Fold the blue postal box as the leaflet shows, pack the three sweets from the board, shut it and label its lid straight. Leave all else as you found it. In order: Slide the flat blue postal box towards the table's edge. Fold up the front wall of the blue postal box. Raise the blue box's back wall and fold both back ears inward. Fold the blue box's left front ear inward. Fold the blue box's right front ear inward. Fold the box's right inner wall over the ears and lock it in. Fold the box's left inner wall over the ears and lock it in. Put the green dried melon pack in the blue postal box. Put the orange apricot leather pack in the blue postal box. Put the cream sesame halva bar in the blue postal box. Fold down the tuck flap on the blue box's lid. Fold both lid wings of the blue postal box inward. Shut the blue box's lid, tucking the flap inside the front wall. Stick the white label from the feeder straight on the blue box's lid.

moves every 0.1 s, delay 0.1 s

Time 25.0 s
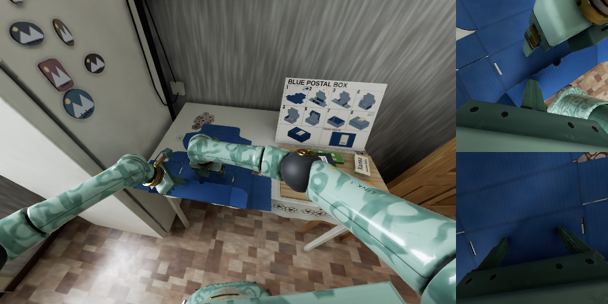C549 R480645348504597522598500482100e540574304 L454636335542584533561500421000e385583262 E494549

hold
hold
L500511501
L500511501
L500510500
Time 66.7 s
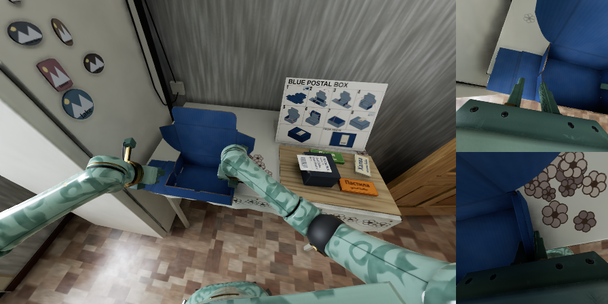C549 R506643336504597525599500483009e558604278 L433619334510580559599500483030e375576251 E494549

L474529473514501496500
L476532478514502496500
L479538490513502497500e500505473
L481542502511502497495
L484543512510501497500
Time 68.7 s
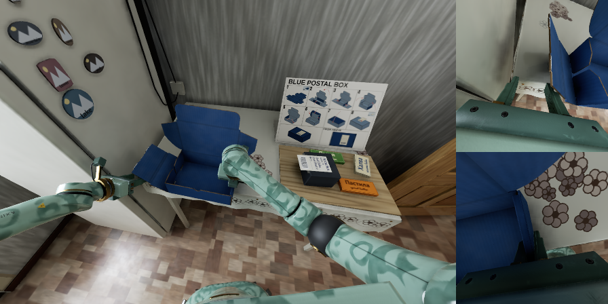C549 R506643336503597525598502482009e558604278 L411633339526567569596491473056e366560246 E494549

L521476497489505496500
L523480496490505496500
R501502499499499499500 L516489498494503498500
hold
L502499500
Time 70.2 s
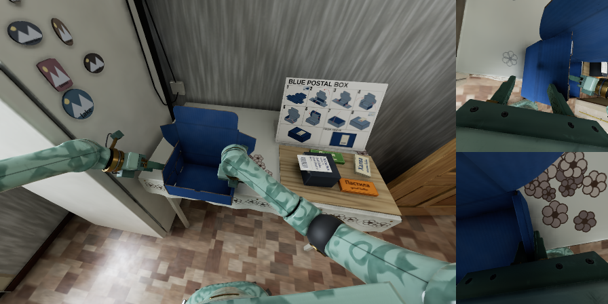C549 R506643336504597524599500483009e558604278 L436618337554576536584450480065e370550262 E494549

L520516509501497493500
L514513509501499498497
L507507506
hold
hold
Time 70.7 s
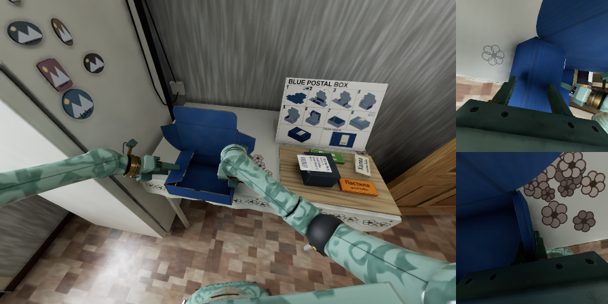C549 R506643336505597524598499482009e557604278 L446624341561569538578439486062e374556266 E494549

hold
hold
L500503505501501503479
L501505509500502506470
L500506510497504510500
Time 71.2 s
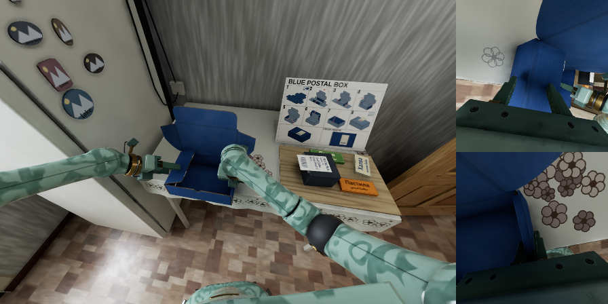C549 R506643336505597524598499482009e558604278 L446625342560570538579441485045e375557267 E494549

L498507509493506515493
L499508509490507519500
L500509508489507521500
L501511507494504523500
L501513506500501524506e528484528
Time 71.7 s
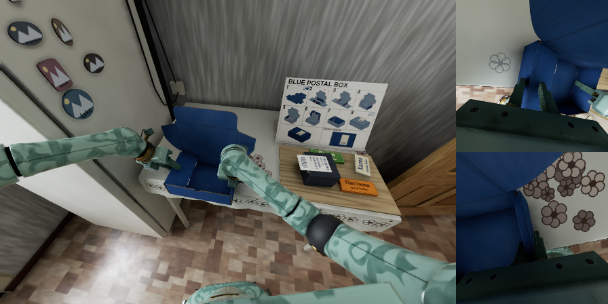C549 R506643336505597524598499482009e557604278 L447628346539590520592464482028e384551280 E494549

L501517504503500523500
L502520503504500521509
L502522501503500517500
L501520500503500512489
L498513500502500506500
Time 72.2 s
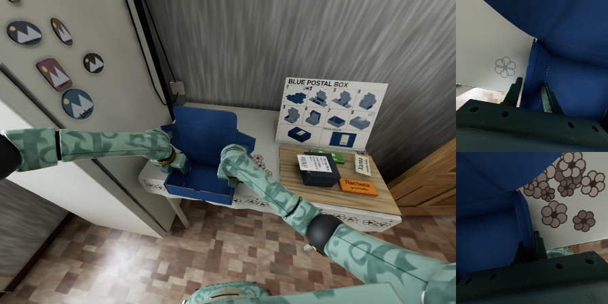C549 R506643336505597524598499482009e557604278 L448637347505597523598500481039e399547292 E494549

L495504501500500502465
L492502501499500499500
L489502502500500499500
L490502502
hold
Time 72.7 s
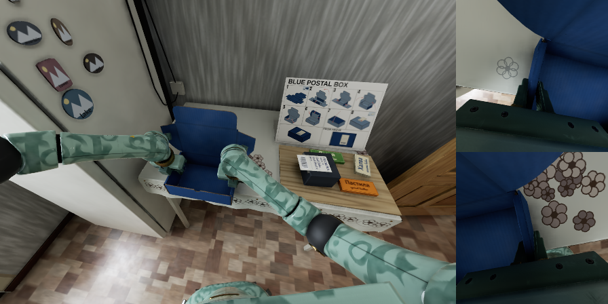C549 R506643336505597524598499482009e557604278 L446638348507597524598498482015e398549292 E494549

hold
L497503501500501501500
R500502500
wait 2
L497506501500500500504
L497509501
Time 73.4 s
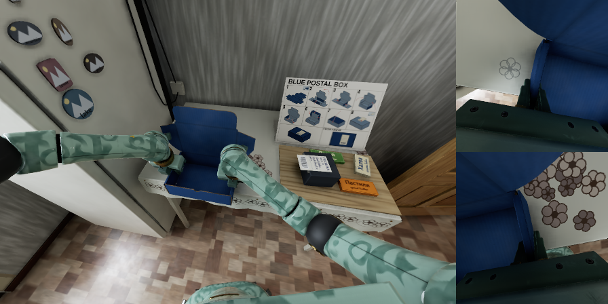C549 R506643336505597524598499482009e557604278 L445638348505597524598500481009e398549292 E494549

L497513500
L497515500
L497517500499501501504
L497519500
hold
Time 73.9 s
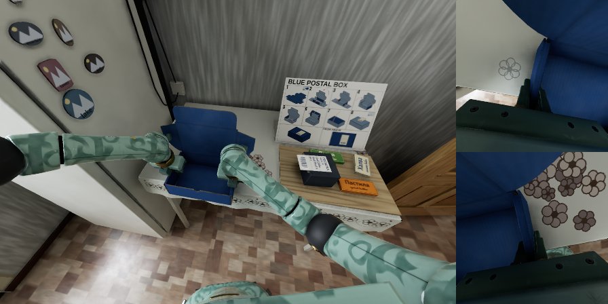C549 R505643337505597524598499482009e557604279 L445640349505597524598500482010e399550292 E494549

hold
L497507499
L497504499
L497503499
hold
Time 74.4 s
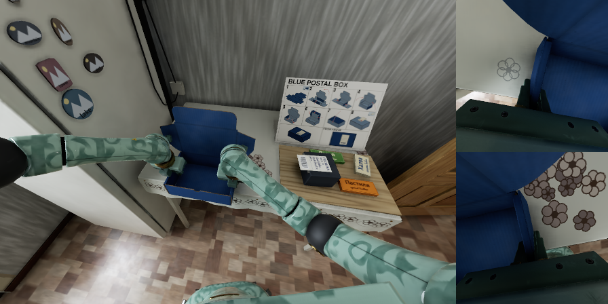C549 R506643336505597524598499482009e557604278 L445641348505597524598500481009e399551292 E494549

hold
B501499500
B506497500
L498503500 B512495500
B516492500
B518491500
B518491500
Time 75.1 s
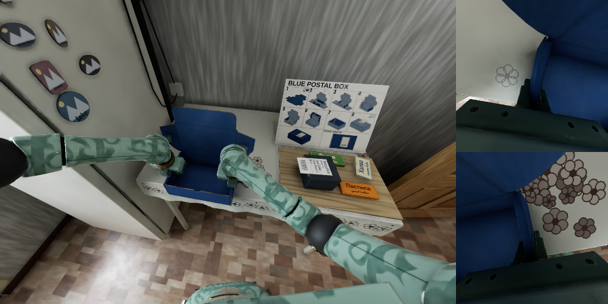C549 R506643336505597524598499483009e557604278 L445641348505597524598500481009e399551292 E494549

B516492500
B511495500
B505498499
hold
hold
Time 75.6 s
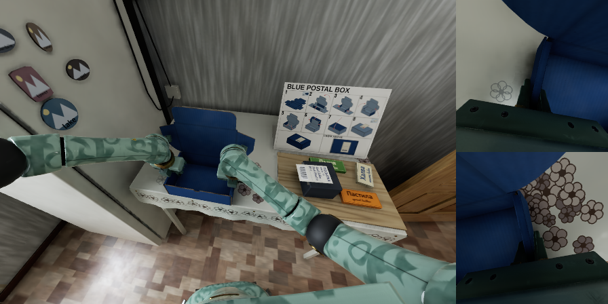C549 R505643336505597524598499483009e557604278 L445641348505597524598500481009e399551292 E494549

R505500510500497500500 L505500504500497500490
R510500519500495500500 L509500509500495500500
R512500523500494500500 L512500511500495500500
R511500523500494500500 L511500509500494500500
R510500523500494500500 L511500509500494500500
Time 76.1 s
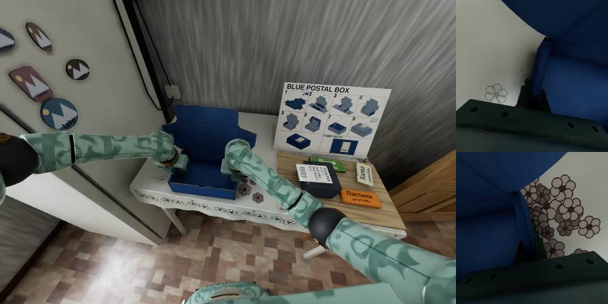C549 R509643343504597524599499489009e560601282 L448641351503597524599500488009e403551294 E494549

R511500522500494501500 L512500510500495500500
R511500522500494501500 L512500510500495500500
R510500522500494500500 L511500510500495500500
R510500522500494500500 L511500510500495500500
R510500520500494500527 L511501509501495500500
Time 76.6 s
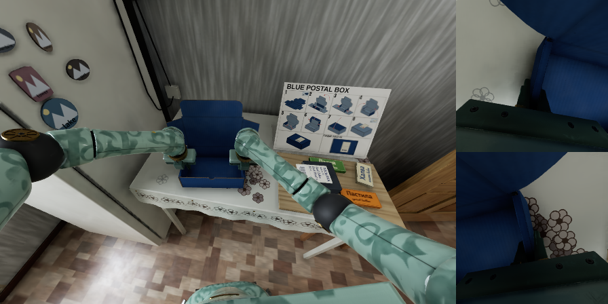C549 R515643355501597524600499500009e563596288 L454641357500597524600500500009e411553297 E494549

R506500512 L507501505
R502500504
hold
hold
hold
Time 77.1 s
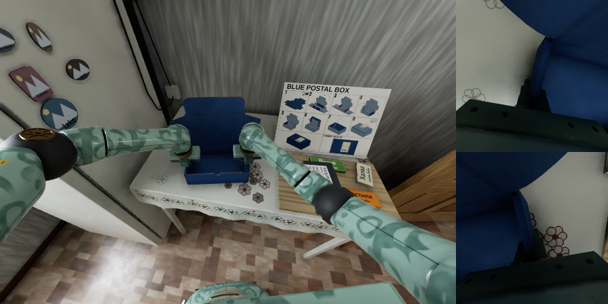C549 R518643361499597524600499505011e563593291 L457641359499597524600500505009e416554298 E494549

hold
hold
R500496499
R501480499
R503463498
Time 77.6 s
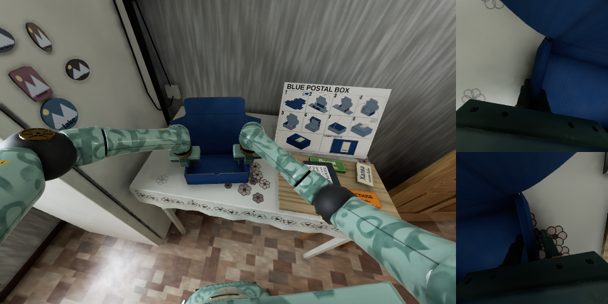C549 R518641361499597524600499505036e563593291 L457641359499597524600500504009e415554298 E494549

R504454497e507491508
R509455497500498500524e510491508
R523465493500491500500
R539476487500483499540
R553485485499477499526
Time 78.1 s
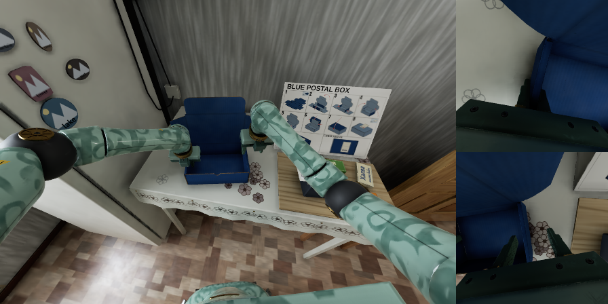C549 R525620358497597525599500515074e570590293 L457641359499597524600500504009e415553298 E494549

R559492486499474499500
R561496490499473499500 L500500500500500500500
R563498494499472499500e541493480
R564498497499472499500e534492481
R563499498499473499500e529490485
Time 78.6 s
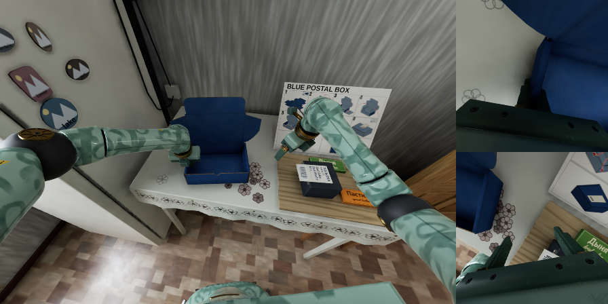C549 R558617352487597519579499561086e596588283 L457641359499597524600500504009e415554298 E494549

R562499498499473499500e525488488
R563499498499473499500e520488491
R563498499500473499500e516487495
R562500499500473499500e511487500
R556506502500477499500e503490506
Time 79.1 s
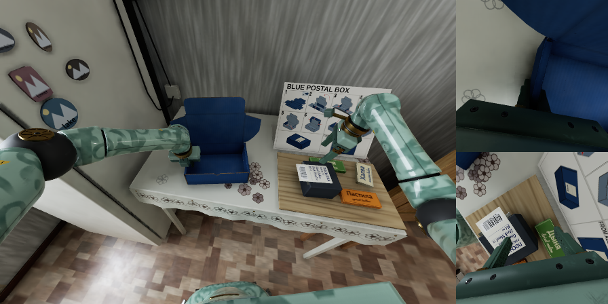C549 R593616351480598508539500592086e608581277 L457641359499597524600500504009e415554298 E494549

R548515505500482499500
R535525509500490498500
R522530511
R511520508
hold
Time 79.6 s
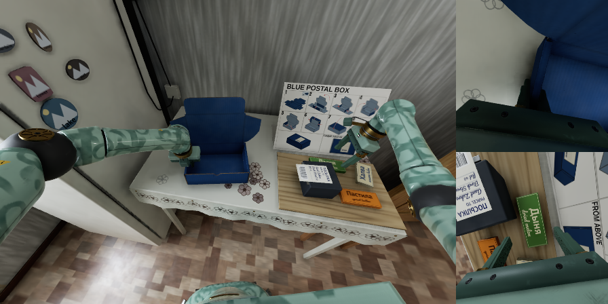C549 R613627355478598503517501598086e606578283 L457641359499597524600500504009e415554298 E494549

hold
hold
R500500500500500500500
hold
hold
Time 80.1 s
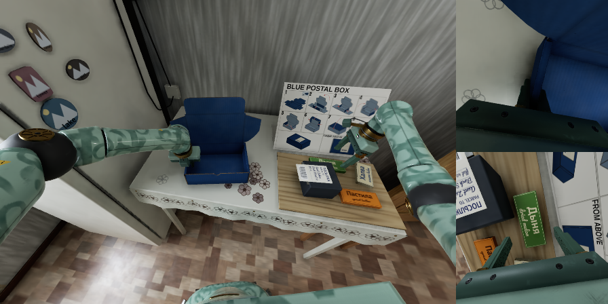C549 R614628355479598503518500598086e605578284 L457641359499597524600500504009e415554298 E494549

L499500499
hold
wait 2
R496513499
R492526499
R492528500
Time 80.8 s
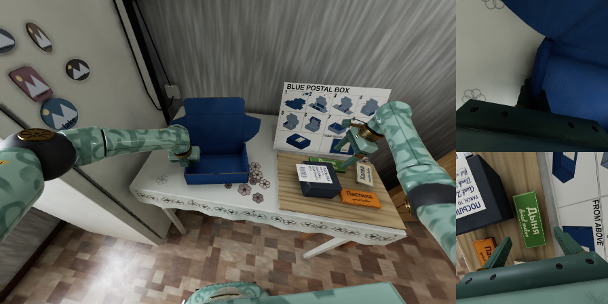C549 R613630355479598503517500598086e605578284 L457641359499597524600500504009e415554298 E494549

R494523500
R496517500
R498511500500500500468
R499505501
R499502500
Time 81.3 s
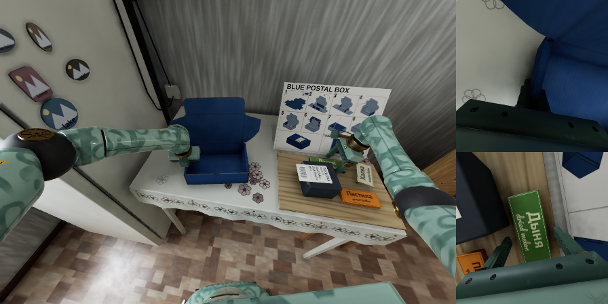C549 R610642355479598503517501598078e601581285 L457641359499597524600500504009e415554298 E494549

hold
hold
R500501500501500500496
hold
hold
R499480498500500500500
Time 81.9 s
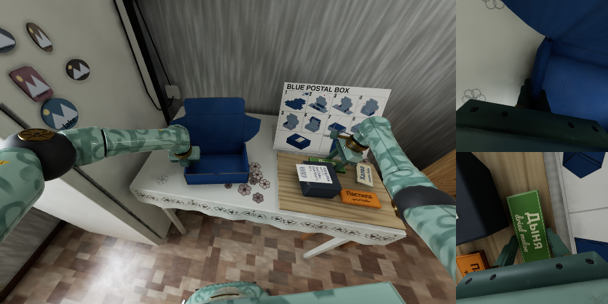C549 R610642356479598503517500598057e601581285 L457641359499597524600500504009e415554298 E494549

R498459495
R498450494
R493451494
R476461495500498500500
R457473496499496500500
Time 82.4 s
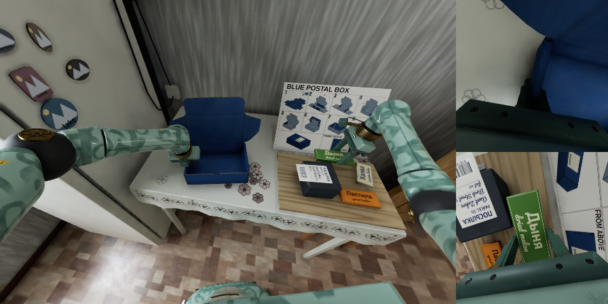C549 R608623354480598504518500598057e607579281 L457641359499597524600500504009e415554298 E494549

R442486497499495501500
R435495498500494501500e484510507
R432500498500494501500e478512510
R432500498500494501500e476510512
R433500498500494500500e473508514
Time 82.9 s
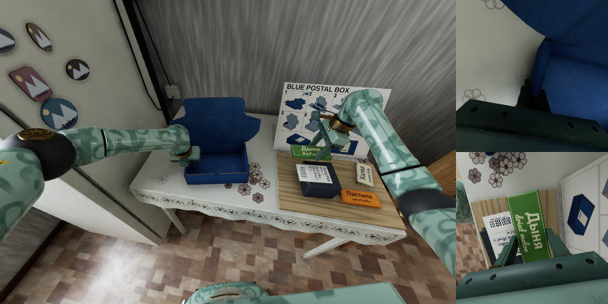C549 R577617353480598502508500600057e601583283 L457641359499597524600500504009e415554298 E494549

R433500499500495500500e470506516
R435500500500496501500e467505516
R436501501500497501500e463505516
R437501502e460503515
R438501503500499500500e458501514
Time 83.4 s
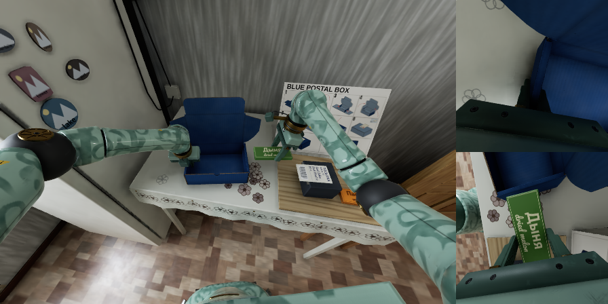C549 R541618353479598499500500600057e584586292 L457641359499597524600500504009e415554298 E494549

R439501503e456498512
R438503503501499501500e454496510
R439505504501499501500e453494508
R443510503500499500500
R461523502
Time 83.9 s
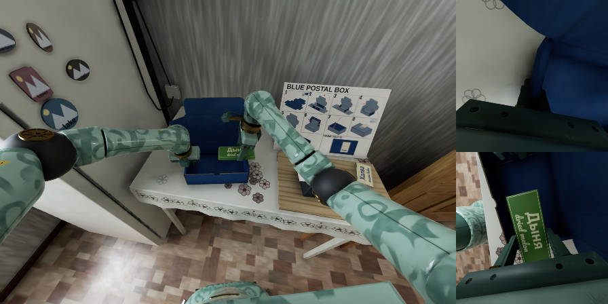C549 R507620355479598499498501600057e559584299 L457641359499597524600500504009e415554298 E494549

R480536501501500501500
R494542501
R500542500
R502533500
R502520500501500500523
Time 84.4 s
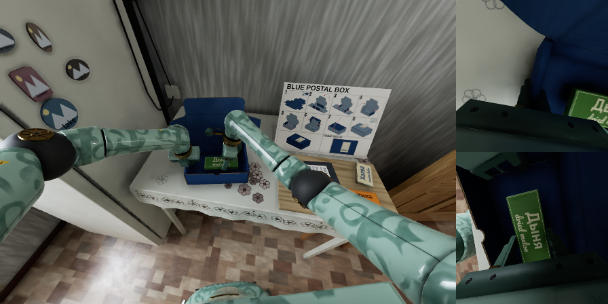C549 R495638356479598499497501600057e548585297 L457641359499597524600500504009e415554298 E494549

R502510499
R501503499500500500500
hold
hold
R501500500
